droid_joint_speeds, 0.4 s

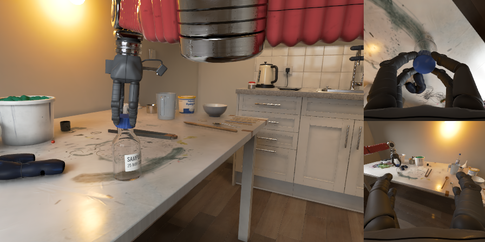R joints 32 14 6 126 81 -80 65, 494 -101 334, 40 91 -7, 92 -40 3, 126, tips 18 -74 147, 18 74 147, -18 74 147, -18 -74 147. L joints 48 80 -29 77 -104 97 163, 445 682 150, 7 7 -100, -99 14 -6, 25, tips 19 19 145, 18 -21 145, -18 -20 145, -18 20 145. Torso joints 377. Camera -159 709 260, 95 -26 -19, -27 -96 1

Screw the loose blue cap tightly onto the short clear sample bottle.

[0.00, 0.00, 0.00, 0.00, 0.00, 0.00, 0.00, 0.00, 0.000, 0.000, 0.000, 0.000, 0.000, 0.000, 0.000, 0.000, 0.000, 0.000, 0.000, 0.000, 0.15, -0.17, -0.05, -0.26, -0.06, 0.18, -0.14, 0.93, 0.000, 0.000, 0.000, 0.000, 0.000, 0.000, 0.003, 0.000, 0.000, 0.000, 0.000, 0.000, -0.001]
